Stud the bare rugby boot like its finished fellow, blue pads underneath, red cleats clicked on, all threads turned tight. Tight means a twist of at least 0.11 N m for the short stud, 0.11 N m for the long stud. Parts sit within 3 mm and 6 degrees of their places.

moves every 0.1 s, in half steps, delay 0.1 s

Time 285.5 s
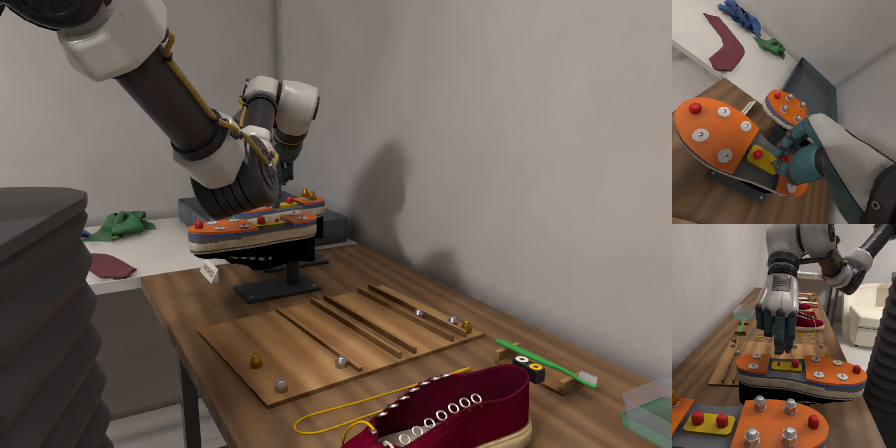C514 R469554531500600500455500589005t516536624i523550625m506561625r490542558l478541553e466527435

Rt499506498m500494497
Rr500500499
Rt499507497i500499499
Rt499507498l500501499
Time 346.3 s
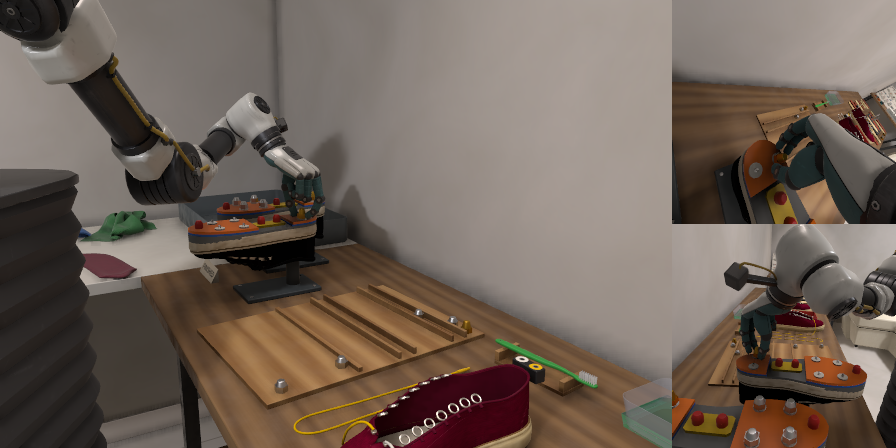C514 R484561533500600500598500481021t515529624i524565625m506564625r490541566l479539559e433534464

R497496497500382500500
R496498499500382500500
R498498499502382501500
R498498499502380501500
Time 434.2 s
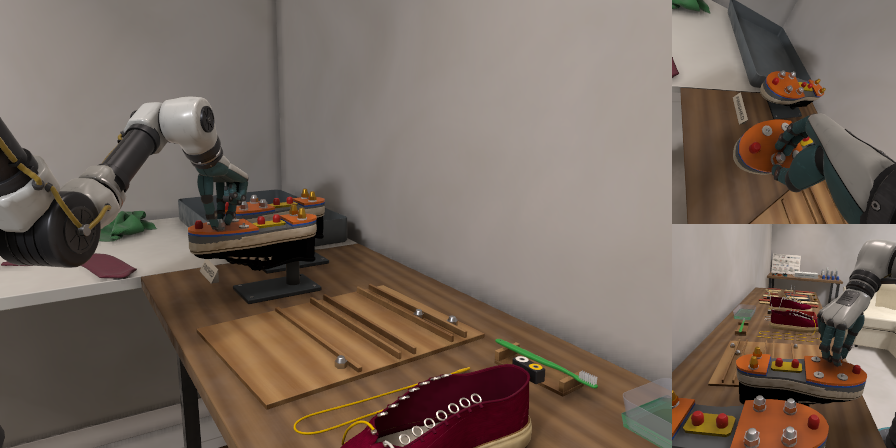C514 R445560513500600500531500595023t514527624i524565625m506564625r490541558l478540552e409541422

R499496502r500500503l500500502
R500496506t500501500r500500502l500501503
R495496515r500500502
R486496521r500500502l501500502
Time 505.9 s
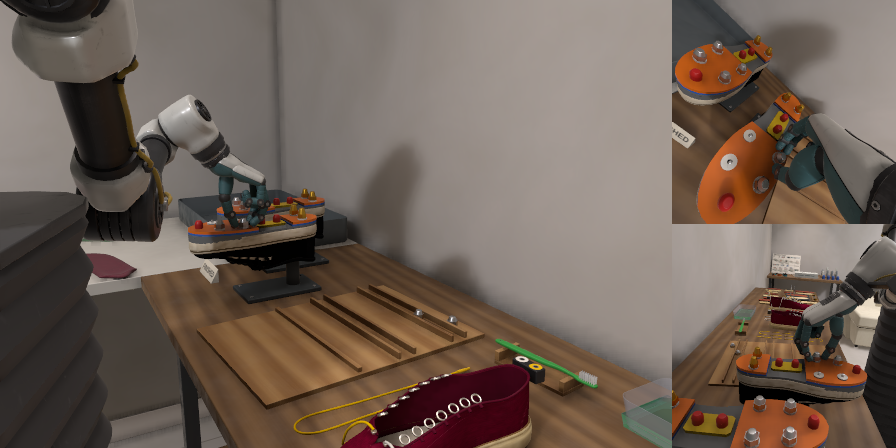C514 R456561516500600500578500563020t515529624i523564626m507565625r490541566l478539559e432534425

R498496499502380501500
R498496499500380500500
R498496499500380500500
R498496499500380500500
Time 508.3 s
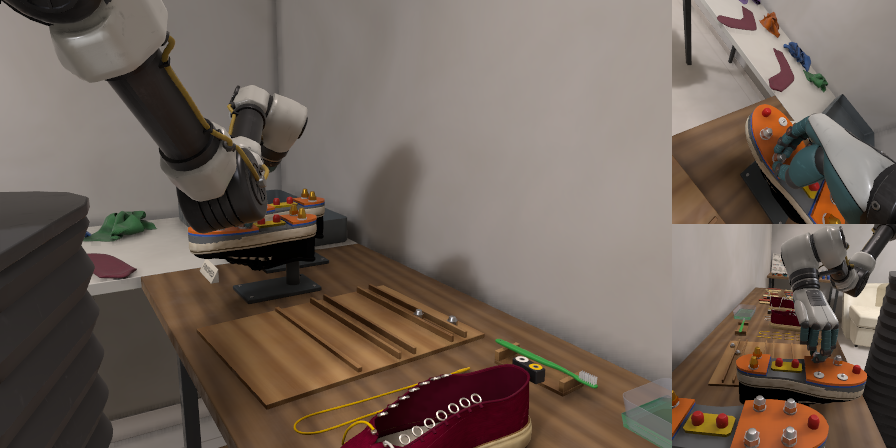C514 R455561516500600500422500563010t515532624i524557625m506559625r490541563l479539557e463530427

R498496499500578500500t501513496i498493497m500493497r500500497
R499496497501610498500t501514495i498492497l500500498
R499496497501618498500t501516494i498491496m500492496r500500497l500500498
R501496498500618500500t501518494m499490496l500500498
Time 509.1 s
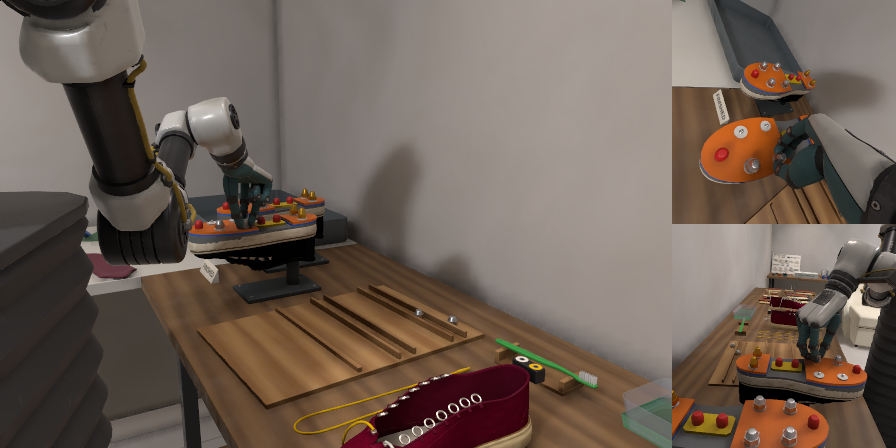C514 R455561516499600500556501583009t514533624i524556625m506559625r490541557l478541552e437538420

R499496496499620497500t502517494i498491496m500490495
R499496496499618497500t502519494i498490496m499488495r499501499
R499496496498612499500t503519493m499488494r500501499
R498496493498598499500
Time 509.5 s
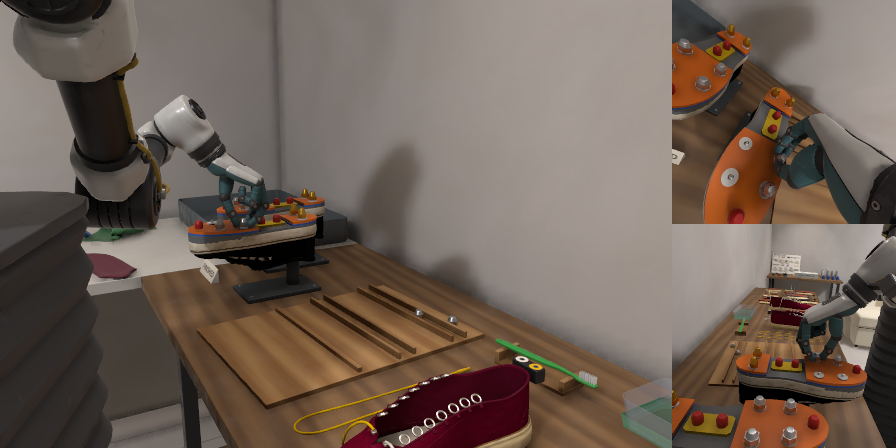C514 R456561516500600500599500516009t512534623i524555625m506559625r490542556l478542551e429527432

R498496493498580499500t505518494
R498496495500568500500
R498496495500564500500
R498494493500548500500t508518494m499487494
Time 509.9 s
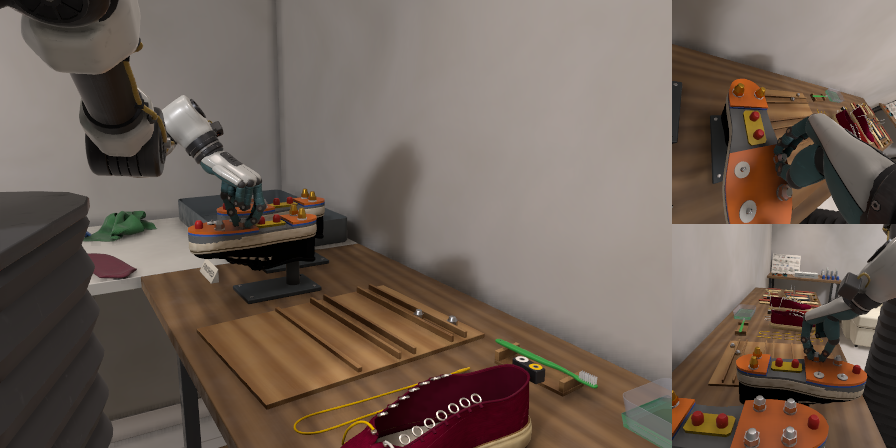C514 R456561517501600501594500466008t510534623i524554624m506560625r490543556l478542551e429511444

R498494493499524502500
hold
Rt510518493i498493497
hold
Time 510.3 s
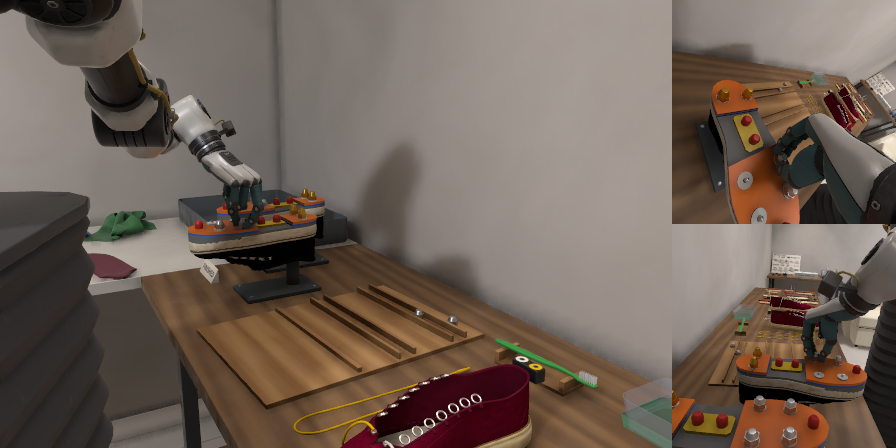C514 R456561517501600500590500456008t510534623i524554624m506560625r490543556l478542551e430506447

Rt508513496i498495498m500490496
Rt502504499i499499499m500497499
Rt499499500i500501500m500501500
Rt499497500i500503500m500504500
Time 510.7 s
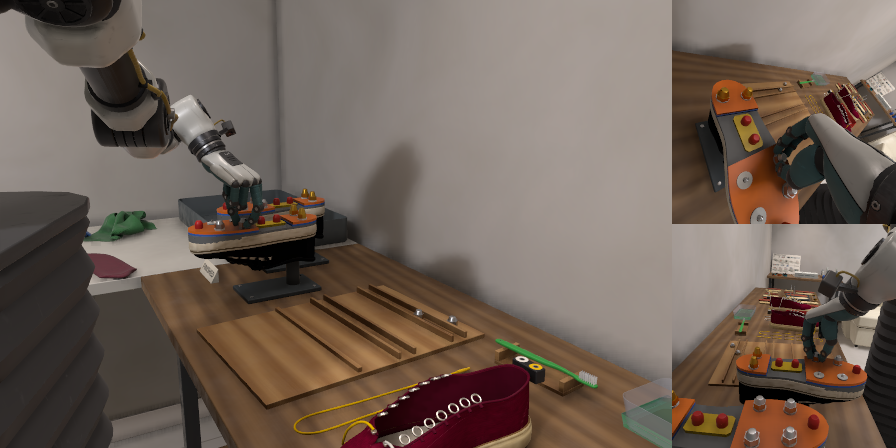C514 R456561517500600500590500456010t510533623i524556625m506560625r490543556l478542551e430506447

Rt500496500i500503500m500504500
hold
R498498495t500499500
hold
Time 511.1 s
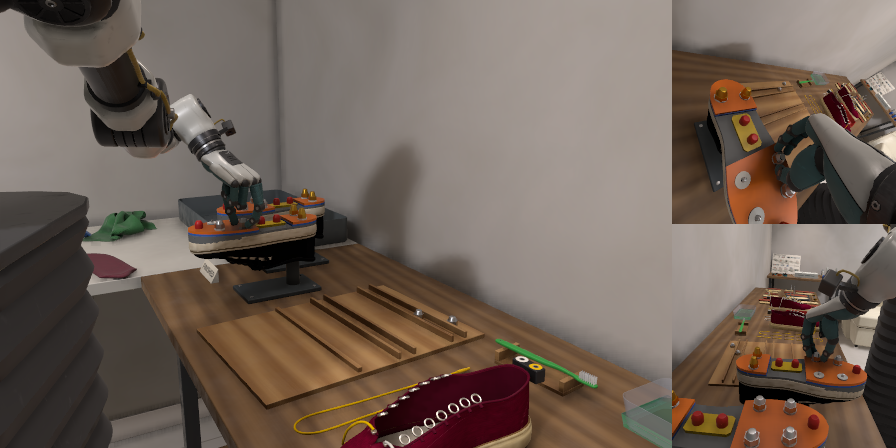C514 R456561516500600500590500456017t510530623i525559625m506564625r490543556l478542551e430506447

R499498497500494500500
R498496499500474500500
R497496497500454500500
R497496497500442500500i499499499
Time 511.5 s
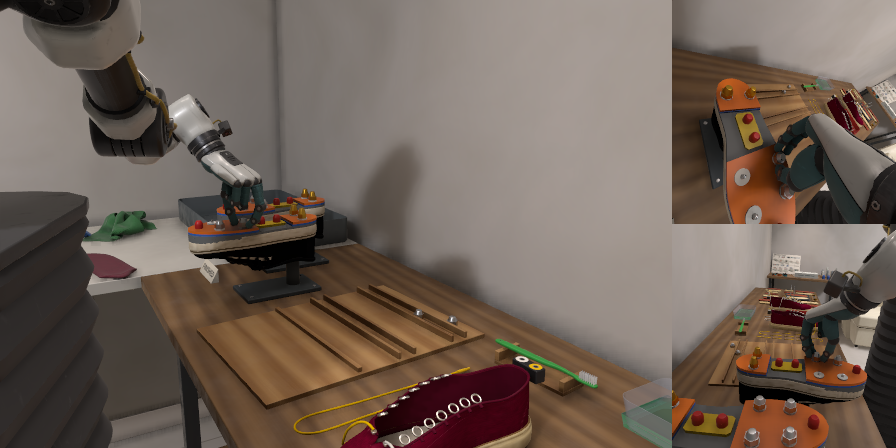C514 R456561516500600500596500471017t510530623i525560625m506564625r490543556l478542551e429513443

R498496495500432500500
R499498497500414500500
R499498497500398500500
R499496497501386498500
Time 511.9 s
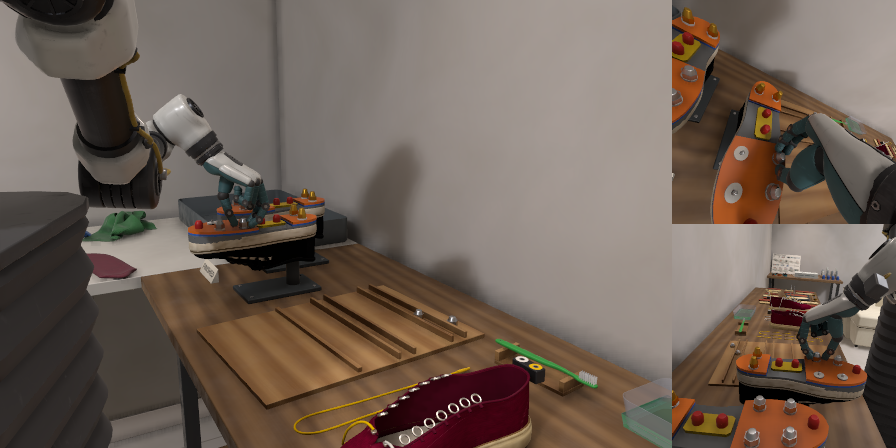C514 R456561516499600499596501529017t510530623i524560624m506564625r490543556l478542551e430529430

R499496497503384499500
R499496497502384501500
R498496499500392500500
R496494499501430498500i500497500
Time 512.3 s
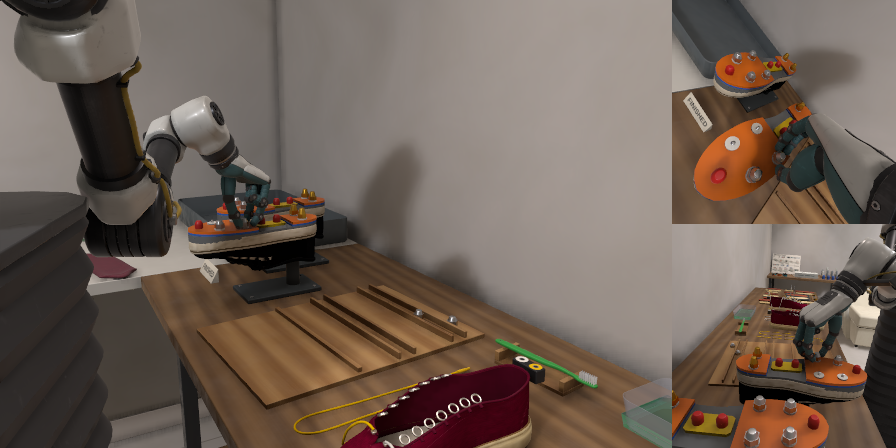C514 R456561516500600500554500584018t510530623i524561624m506564625r490543556l478542551e435538421

Ri500497500
hold
hold
Ri500498499
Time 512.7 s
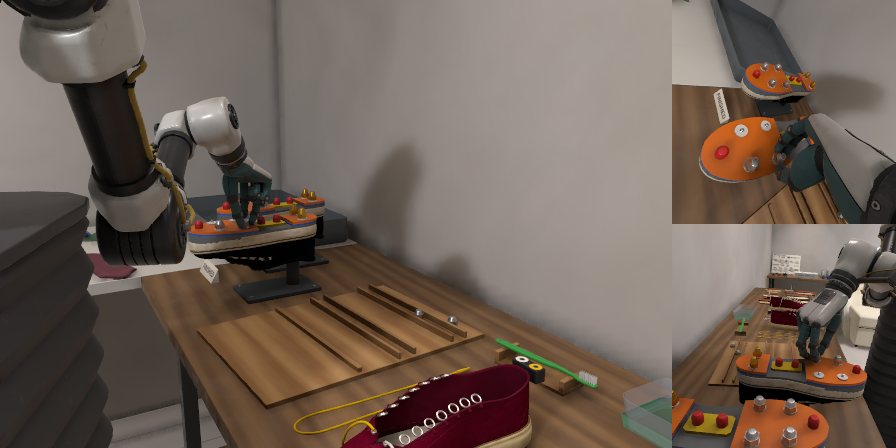C514 R455561516501600500536500593017t510530623i524559625m506564625r490543556l478542551e440540418

hold
hold
R501498496
hold
Ri499499500
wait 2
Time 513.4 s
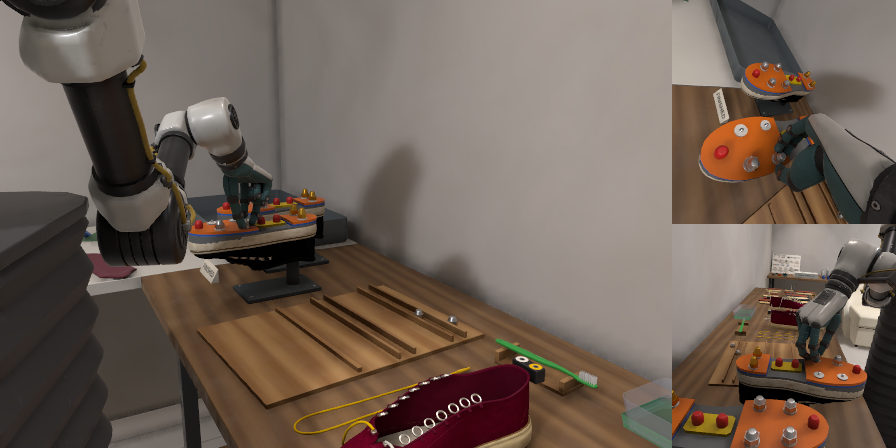C514 R456561516500600500536500593017t510530623i524559625m506564625r490543556l478542551e440540418

Rt505503501i499502501m500495500r500498510l501498509
hold
Rt504503501m500495500
Rt502500500i500499499m500499499
Rt503518494i499489497m500492496r500500499l500500499
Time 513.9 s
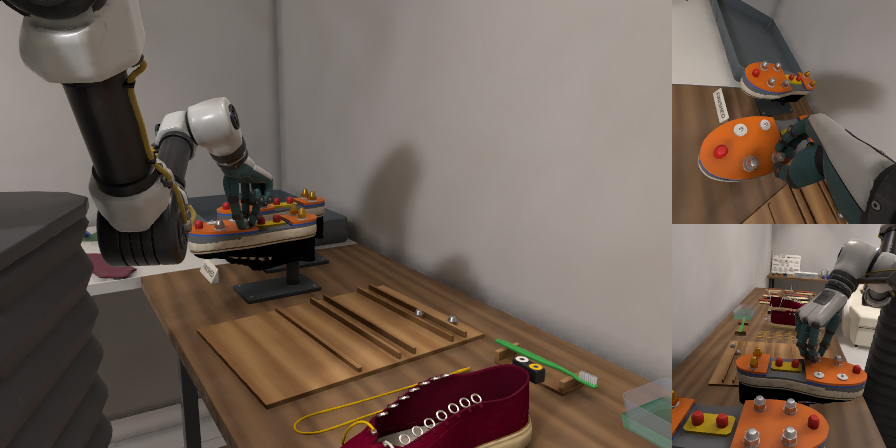C514 R456561516500600500536500593014t514532624i524561626m506560626r490541566l479539560e440540418

Rt504533485i497482493m499485492r500500497l500500497
R499494497500510500500t505539479i496478491m499481490
R498494499500550500500t506534483i496481492m499485492r500500497l501500497
R496494499500592500500t510526488i496480491m500495498r500500497
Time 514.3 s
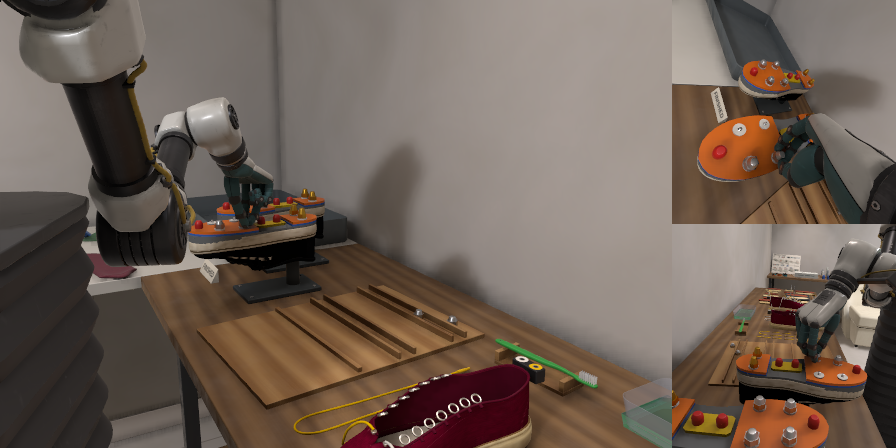C514 R456561516500600500547500588000t508542620i525559625m505549620r490540563l479539557e438539419

R494498500500614500500t510523490i495482493m501494498l501501498
R496500501500620500500m501493497r500500497l500500498
R494500500500616500500t509515494i496484494m500492496l500500498
R492500499500610500500t508507498i499489496m499494497r500501497l500500498
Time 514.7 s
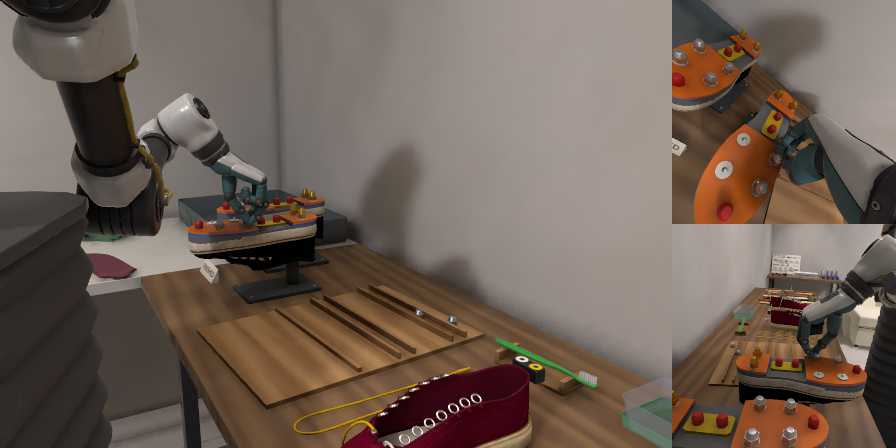C514 R457560516500600500596500527000t508549618i523556625m506553624r490540559l479540554e430529430

R492500499500594500500t508499502i499493498m499496499r500501497l500501498
R492500499500576500500t508495503i498497499m500497499l500501498
R492500499500566500500t509492505i499499500m500497499r500501498l500501498
R489500500500556500500t509489505i500499500m500497498r499502500l500501499
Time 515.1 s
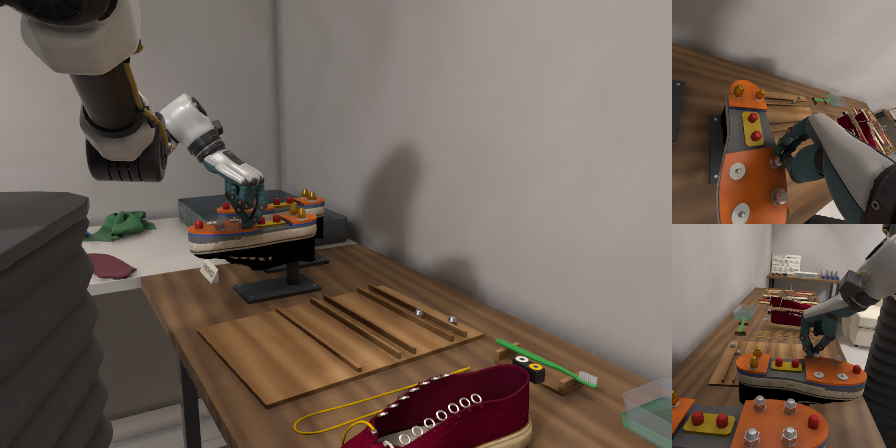C514 R457560515500600500597500475000t507550618i523554625m506557626r490541557l478541552e430517440

R489500500500534500500m500496498r500501501l500500501
Rt507488505r500500503l501499502
Rt506487506i500499500r500499503l501499503
Rm499496499r500499503l501499503
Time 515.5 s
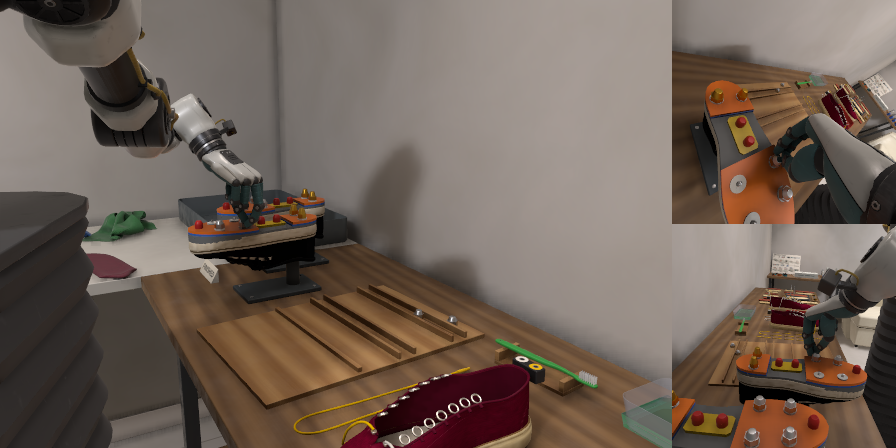C514 R457560515501600499590499456000t509551618i524555625m507558626r490542559l479540553e430506447

R492502505r500499502
Rt506486505i500501500m500498498r500500502l500500502
Rt506482505i500506500m500502498r500500502l500500502
Rt506478506i501509500m500506499r500501503l500499503
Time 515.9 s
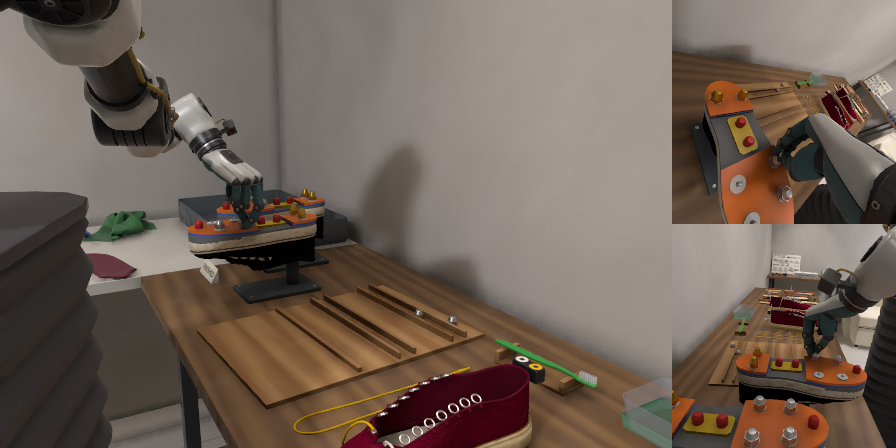C514 R457560515501600499590499456000t509551618i524556625m507560626r490541562l479540556e430506447

Rt506477506i500509500m500506499r500500502
Rt507473507r500500502l500499502
Rt509470507l500500502
Rt511466508r500499502
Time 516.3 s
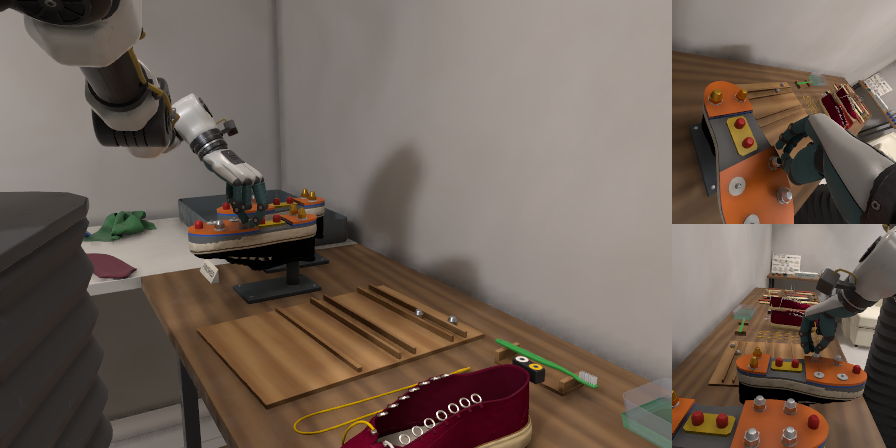C514 R457560514501600499590499456003t509547618i524565625m507566625r490541564l478539559e430506447

Rt512463507
R486500510t514460507
R485498512t515458506
R482492515t516456505
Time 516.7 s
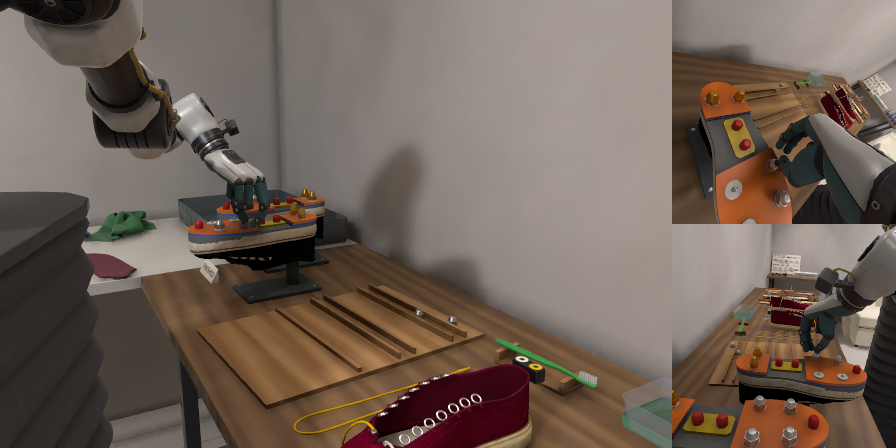C514 R458560513501600499590498456008t511543619i524565625m507566625r490540566l478539560e430507446

R481484517t517456505
R481478517t518457504
R494480506t505492500
R501468498502498501500t491520500
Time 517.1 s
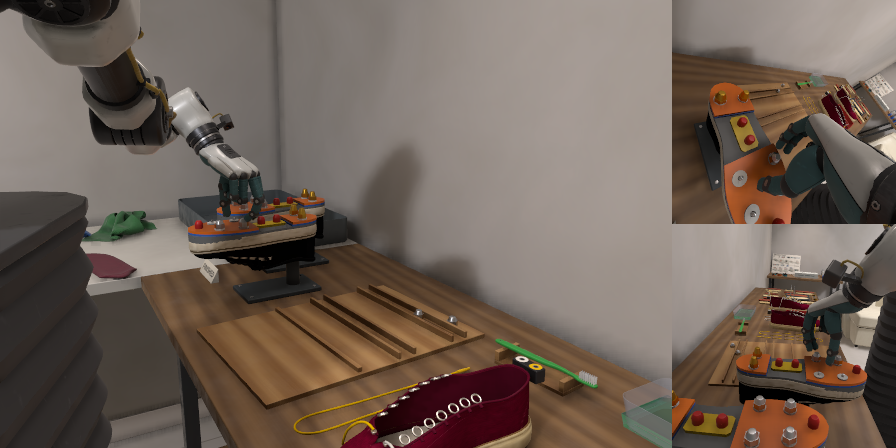C514 R455557517500600500590499457049t528501625i524565625m507566625r490540566l478539560e429506447

R505456491501494503500t489525500
R519450488501484503500t492519499
R538456488499470504500t496510499
R564474481499452504500
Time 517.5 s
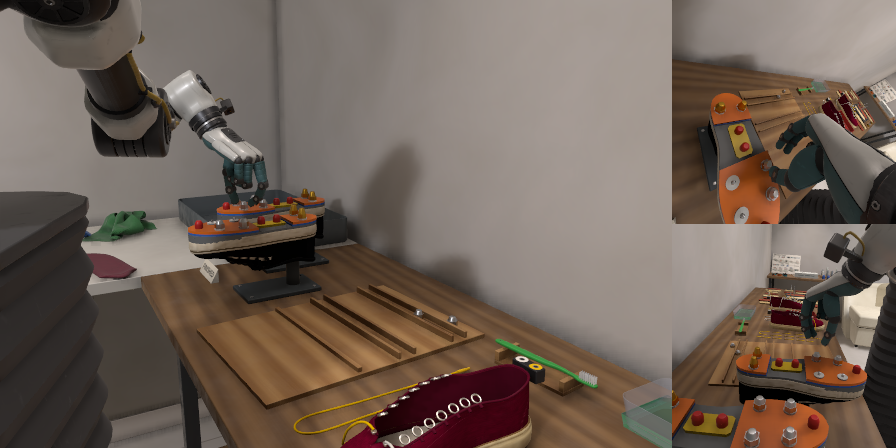C514 R459548515498600500594502467024t516526624i524565625m507566625r490540566l478539560e432512444

R588488474498438506500
R603500467498432506500
R607504464499430504500
R607508464499428502500
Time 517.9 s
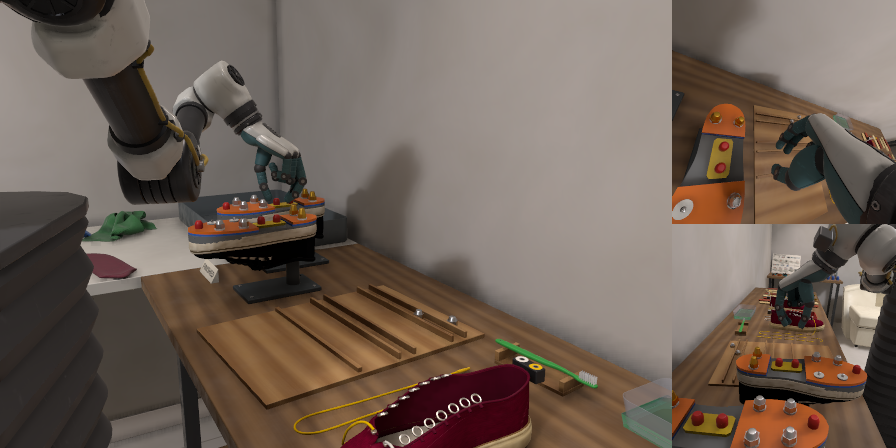C514 R476548510495600497600505505022t515528624i524565625m507566625r490540566l478539560e442524436

R607510464499426502500
R605510468499428502500
R607512469499430502500
R606512466499432504500
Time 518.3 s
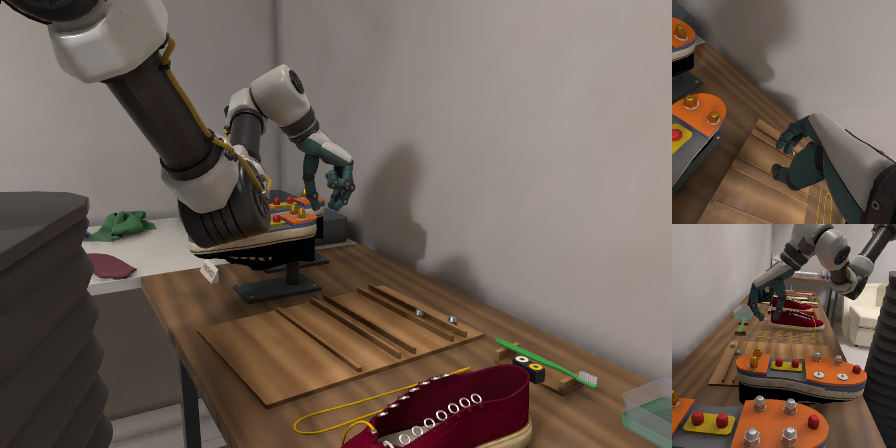C514 R499551504495600494584507554022t515528624i524565625m507566625r490540566l478539560e465534422

R605514462496430505500
R602516458496428505500
R599516455499428504500
R601516451502428505500
